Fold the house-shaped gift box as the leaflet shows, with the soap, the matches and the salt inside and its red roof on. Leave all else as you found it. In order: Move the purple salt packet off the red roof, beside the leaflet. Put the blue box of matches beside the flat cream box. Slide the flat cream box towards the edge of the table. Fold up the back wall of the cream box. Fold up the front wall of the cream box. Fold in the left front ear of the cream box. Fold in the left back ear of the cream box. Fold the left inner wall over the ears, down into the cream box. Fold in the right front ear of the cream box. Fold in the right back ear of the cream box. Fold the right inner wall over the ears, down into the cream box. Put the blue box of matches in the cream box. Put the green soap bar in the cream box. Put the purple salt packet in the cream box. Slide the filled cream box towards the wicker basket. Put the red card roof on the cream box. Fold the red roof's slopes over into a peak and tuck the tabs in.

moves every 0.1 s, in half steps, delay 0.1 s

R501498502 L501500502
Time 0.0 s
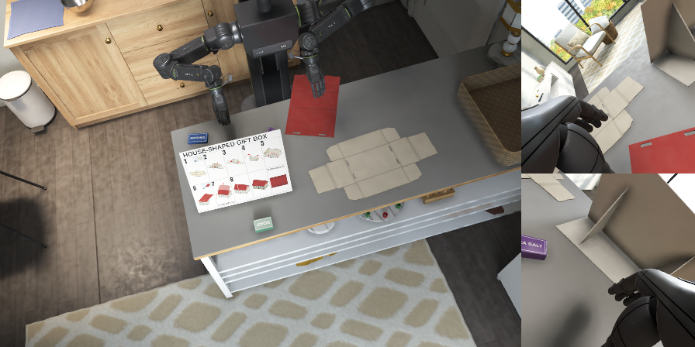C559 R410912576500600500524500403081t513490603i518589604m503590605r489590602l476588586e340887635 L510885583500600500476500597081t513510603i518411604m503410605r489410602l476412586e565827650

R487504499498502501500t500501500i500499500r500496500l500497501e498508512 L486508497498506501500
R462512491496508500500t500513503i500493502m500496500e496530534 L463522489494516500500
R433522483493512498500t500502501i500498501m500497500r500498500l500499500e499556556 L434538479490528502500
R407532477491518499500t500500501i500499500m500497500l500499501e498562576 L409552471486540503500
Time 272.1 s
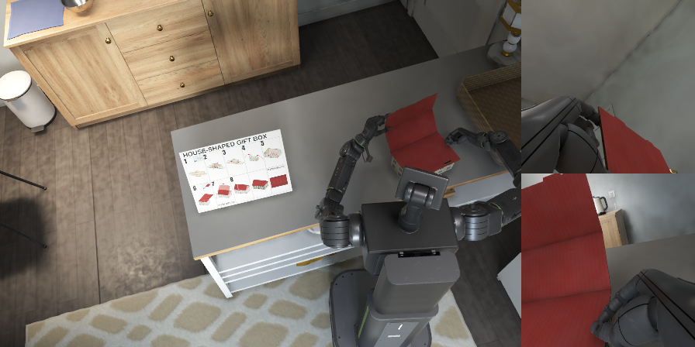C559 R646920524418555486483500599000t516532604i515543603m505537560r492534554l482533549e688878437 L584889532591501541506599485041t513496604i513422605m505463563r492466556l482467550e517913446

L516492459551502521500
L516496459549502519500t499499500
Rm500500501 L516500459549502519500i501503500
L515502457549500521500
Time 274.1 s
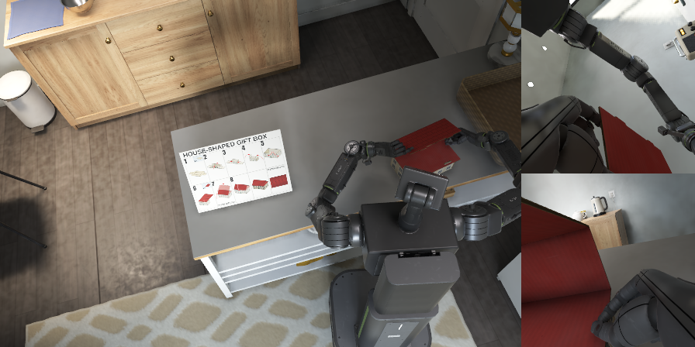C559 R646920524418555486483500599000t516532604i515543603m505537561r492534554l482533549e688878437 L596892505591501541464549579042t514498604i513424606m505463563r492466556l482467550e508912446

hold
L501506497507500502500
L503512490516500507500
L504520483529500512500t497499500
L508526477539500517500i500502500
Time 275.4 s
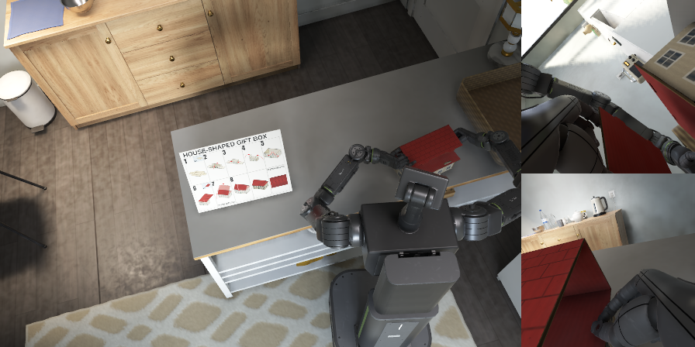C559 R646920524418555486483500599000t516532604i515543603m505537561r492534554l482533549e688878437 L599901497591500542459495591041t512497605i513424605m505463563r492466556l482467550e502911446

L501534491550502523500t499500500
L500532496549500521500i502500500
L499530498549500521500
L499528498547500520500t499501499i501499500
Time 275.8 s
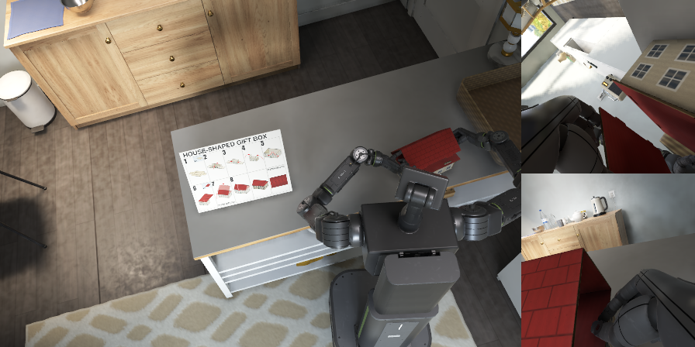C559 R646920524418555486483500599000t516532604i515543603m505537562r492534554l482533549e688878437 L600905496591500541461471587040t512497605i513425605m505463563r492466556l482467550e500910447

L499528498542500518500
L500526496536500516500t499502499
L500522496529500514500i501498500
L502518495522502511500t499503500
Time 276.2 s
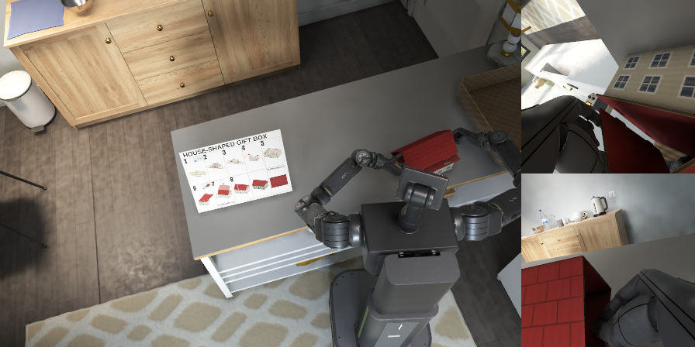C559 R646920524418555486483500599000t516532604i515543603m505537562r492534554l482533549e688878437 L600909495591500542465447577039t513496604i513425605m505463563r492466556l482467550e498908447

L502516495
L502512493504500500500
L503510492497500499500
L504510490495500498500i501498500
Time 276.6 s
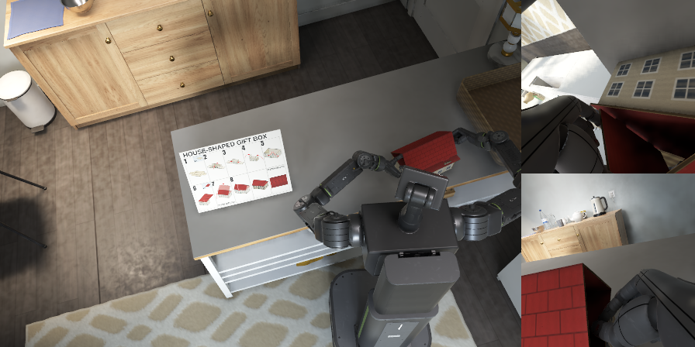C559 R646920524418555486483500599000t516532604i515543603m505537562r492534554l482533549e688878437 L600911495591500541467440573042t513498604i513424605m505463563r492466556l482467550e497908447

L504510490493500498500
L504512488495500498500t499499500
L504512490495500498500
L504512490t500498500
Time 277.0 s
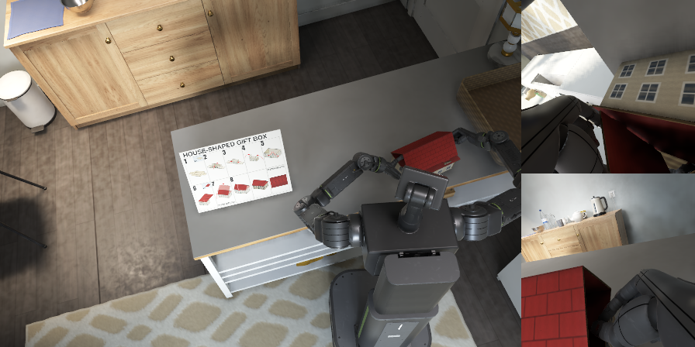C559 R646920524418555486483500599000t516532604i515543603m505537562r492534554l482533549e688878437 L601912493591500541466443575044t512499604i513423605m505463563r492466556l482467550e497910446

L503512492t500498500
L502512495t501497500
L501514497
L501514502t500499501i500499500
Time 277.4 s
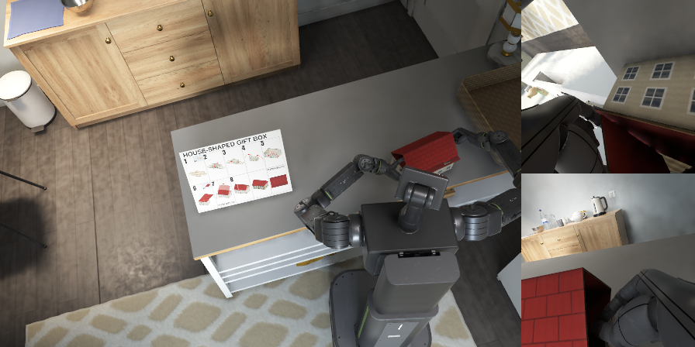C559 R646920524418555486483500599000t516532604i515543603m505537562r492534554l482533549e688878437 L602913492591500541466444576042t513497604i513423605m505463563r492466556l482467550e498910445

L499516503t499501501
L498516505
L498514505500500500500t500501500i502500500
hold
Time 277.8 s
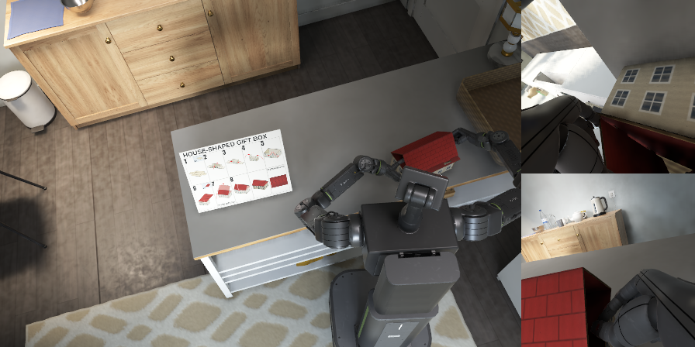C559 R646920524418555487484500599000t516533604i515543603m505537562r492534554l482533549e688878437 L602914492591500541466444576042t512498605i511423605m505463563r492466556l482467550e498910445

hold
Li505499501
hold
Li506499501
hold
L498506505502500499500i507499500
L498500505500500500500
L498494505499500498500i507499500
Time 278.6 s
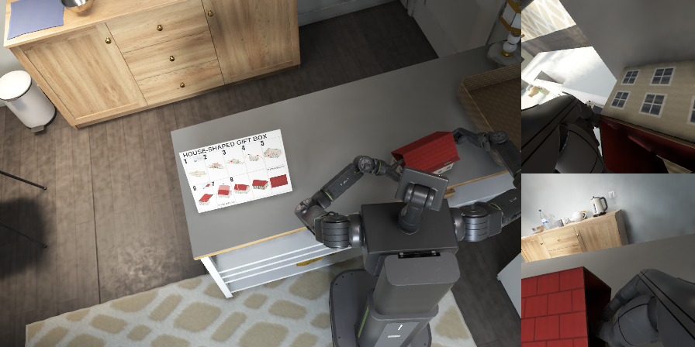C559 R646920524418555487484499599000t516533604i515543603m505537562r492534554l482533549e688878437 L602915492591501541466446577042t513498605i511424605m505463563r492466556l482467550e498911445

L498488505497500499500i507499500
L496486506497500497500
L498486505492500497500
L498488505489500494500i502502501
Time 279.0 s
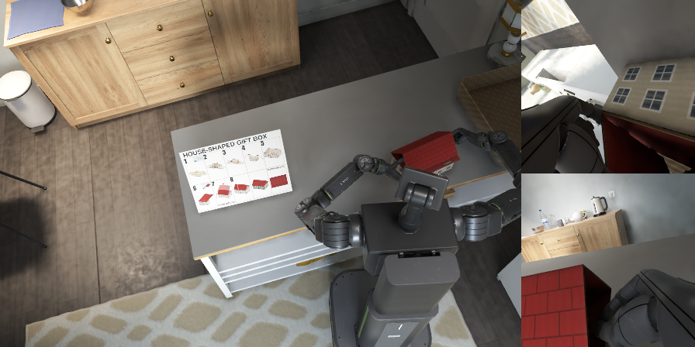C559 R646920524418555486483500599000t516532604i515543603m505537562r492534554l482533549e688878437 L601913493591501541465448578043t513498605i517422605m505463563r492466556l482467550e498910446

L498490505484500493500i501502501
L497492503486500493500i500502501
L499496503
Li499502500
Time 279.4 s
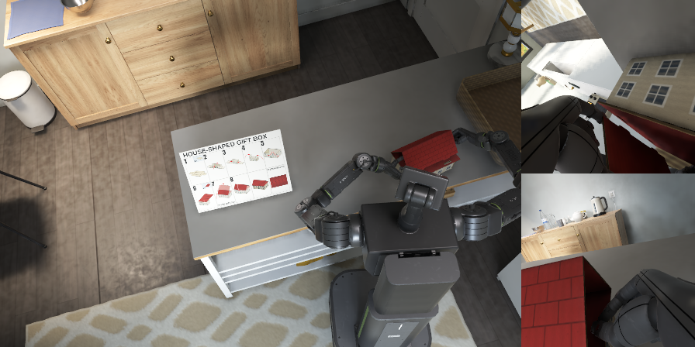C559 R646920524418555486483500599000t516532604i515543603m505537562r492534554l482533549e688878437 L601911493591501541464454581043t513498605i518422606m505463563r492466556l482467550e498910446

L499502503497500499500i499502500
Li498502500
L498504501i498501500
Li498501500
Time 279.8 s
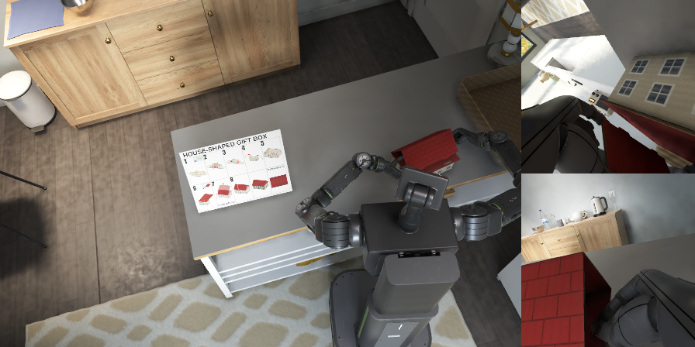C559 R646920524418555486483500599000t516532604i515543603m505537562r492534554l482533549e688878437 L601910493591500541463456582042t513498605i515424606m505463563r492466556l482467550e499910446

Li498501500
Li498501500
Li499500500
L500502500i500499500
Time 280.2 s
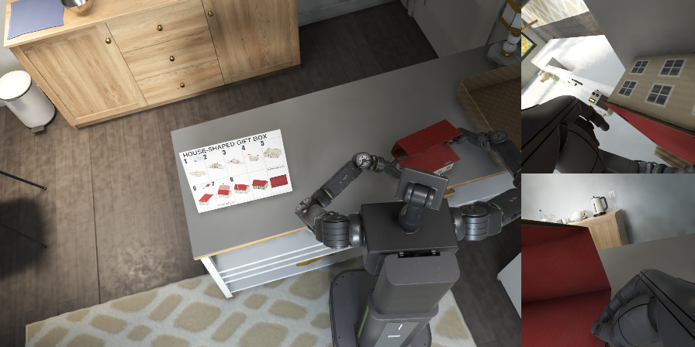C559 R646920524418555486483500599000t516532604i515543603m505537562r492534554l482533549e688878437 L601911493591500541463456582041t513498605i512425606m505463563r492466556l482467550e499910445

hold
hold
hold
L486494497486502493500
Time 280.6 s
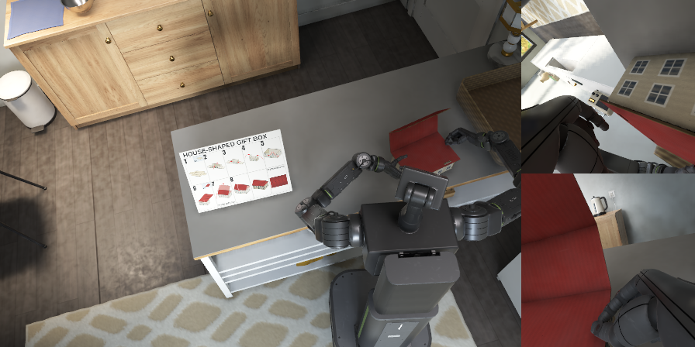C559 R646920524418555486483500599000t516532604i515543603m505537562r492534554l482533549e688878437 L601911493591500541463456582042t513498605i512424606m505463563r492466556l482467550e499910445

L472484494471502488500e490506487
L462474496453502480500
L460466501442500473500
L463460510433500471500
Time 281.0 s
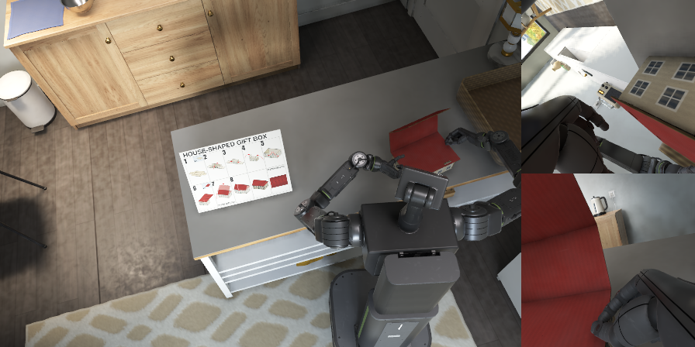C559 R646920524418555486483500599000t516532604i515543603m505537562r492534554l482533549e688878437 L597907492591501541461475589042t513498605i512424606m505463563r492466556l482467550e497912443

L467458515427500469500
L469456521427500467500
L470458523425500467500
L472460526424500466500
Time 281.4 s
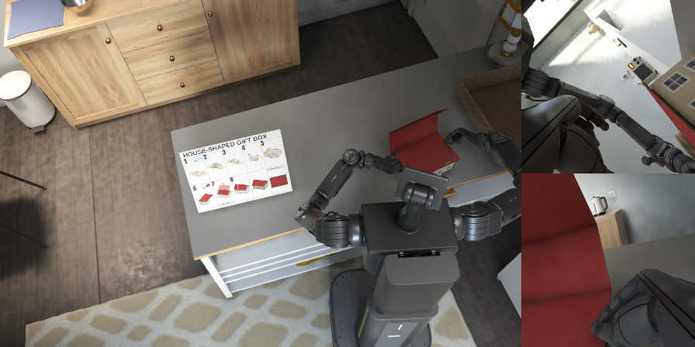C559 R646920524418555486483500599000t516532604i515543603m505537562r492534554l482533549e688878437 L592901494591501540460511591042t513498605i512424606m505463563r492466556l482467550e498913442

L471460531424500466500
L473464534424500466500
L474466538425500467500
L474470543425500467500
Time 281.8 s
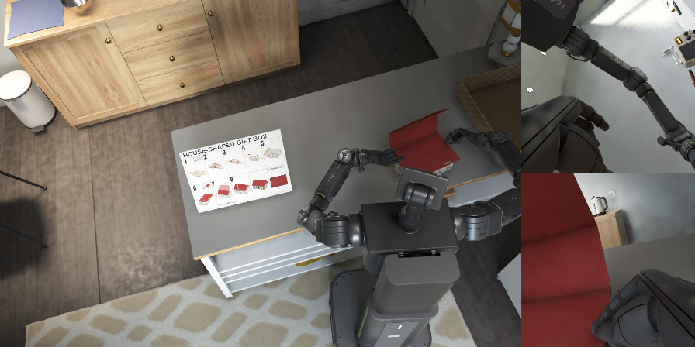C559 R646920524418555486483500599000t516532604i515543603m505537562r492534554l482533549e688878437 L588895499592501540465552578042t513498605i512424606m505463563r492466556l482467550e500915440

L473472547425500467500
L475476551424500466500
L475478555424498466500
L475480557425498467500
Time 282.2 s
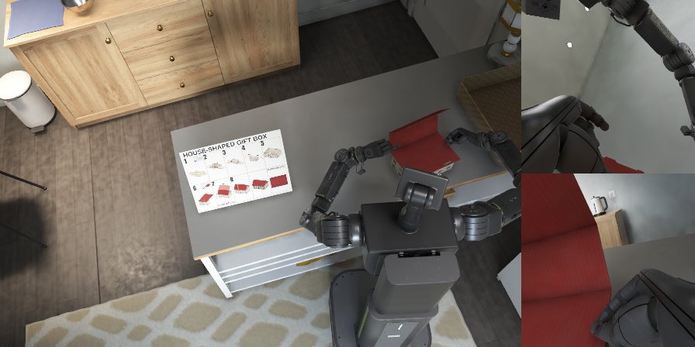C559 R646920524418555486483500599000t516532604i515543603m505537562r492534554l482533549e688878437 L584890506592501539477583551042t513498605i512424606m505463563r492466556l482467550e502916439

L478480558427498469500
L486484551438500473500
L498488544453500478500
L518494534471500486500
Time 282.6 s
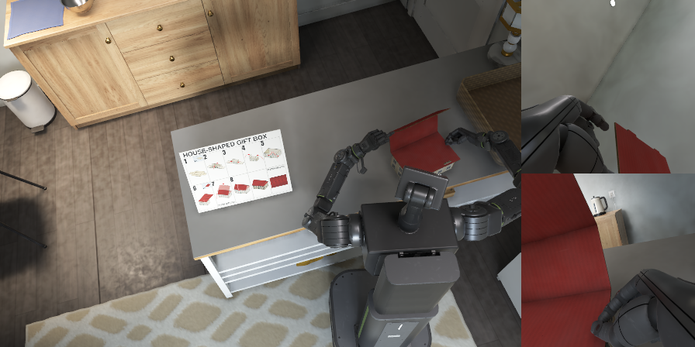C559 R646920524418555486483500599000t516532604i515543603m505537562r492534554l482533549e688878437 L581887515592501539493599514042t513498605i512424606m505463563r492466556l482467550e505917439

L535498529
L547502527
L549502521
L536502516
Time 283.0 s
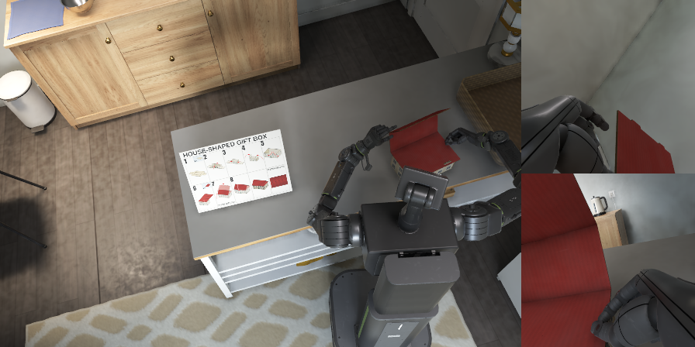C559 R646920524418555486483500599000t516532604i515543603m505537562r492534554l482533549e688878437 L586886519592500539497600508042t513498605i512424606m505463563r492466556l482467550e509916441

hold
hold
hold
hold
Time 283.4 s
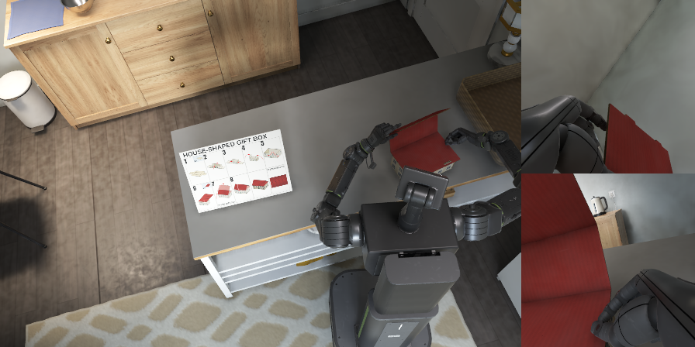C559 R646920524418555486483500599000t516532604i515543603m505537562r492534554l482533549e688878437 L590886520592500539496600508042t513498605i512424606m505463563r492466556l482467550e513915443

L500502500516498507500
L500504500529498512500
L501504497542500518500
L502504495547500522500
L508506482550500523500e495484521
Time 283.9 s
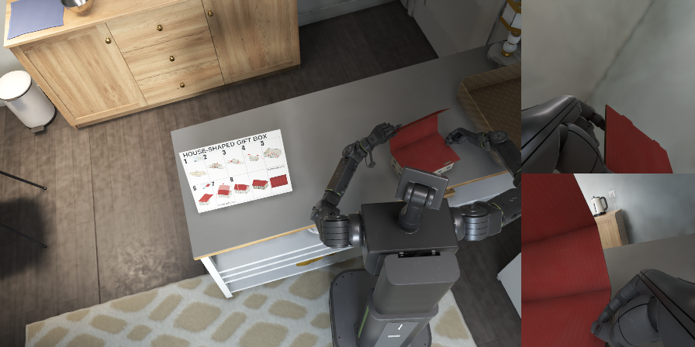C559 R646920524418555486483500599000t516532604i515543603m505537562r492534554l482533549e688878437 L590886520592500540490597522042t513498605i512424606m505463563r492466556l482467550e513913446

L512508471552500522500e493490514
L517510461552500522500
L519512456552500522500
L518514454552500522500
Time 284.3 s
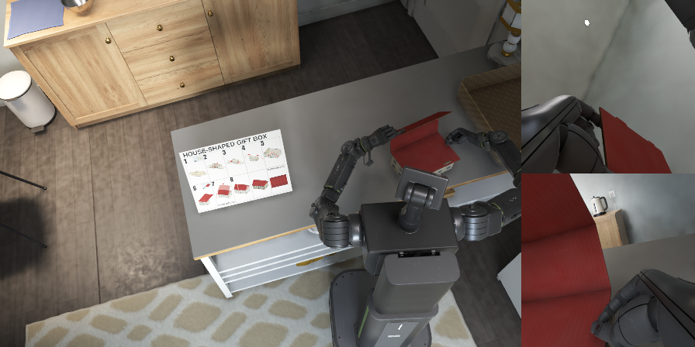C559 R646920524418555486483500599000t516532604i515543603m505537562r492534554l482533549e688878437 L592887516591500541479586546042t513498605i512423606m505463563r492466556l482467550e511913447

L518516454549502521500
L519520456549502521500
L517524457549502521500
L516526459552500522500i501500499
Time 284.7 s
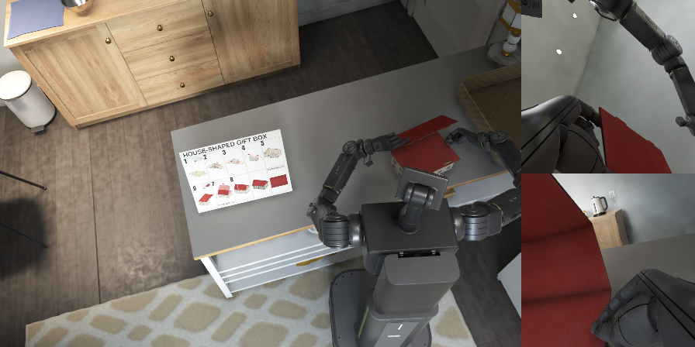C559 R646920524418555486483500599000t516532604i515543603m505537562r492534554l482533549e688878437 L595889509591500541470568567042t513498605i512423606m505463563r492466556l482467550e509912447

L516526459552500522500
L516528464552500522500
L514530464552502522500
L513534467550502523500
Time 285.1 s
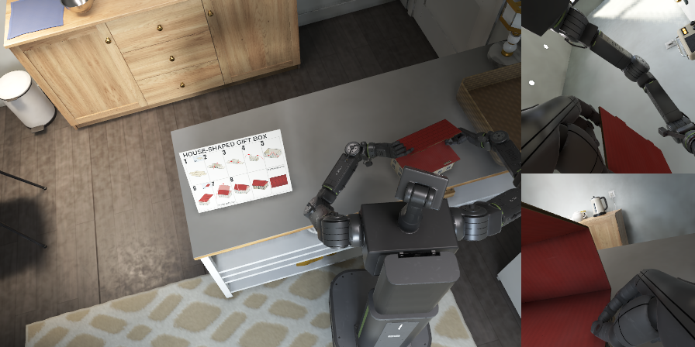C559 R646920524418555486483500599000t516532604i515543603m505537562r492534554l482533549e688878437 L597892504591500541464547580042t513498605i513423605m505463563r492466556l482467550e507912446

L513536469550502523500
L512536471550500523500i500500501
L512538471551500521500
L509538475551500521500
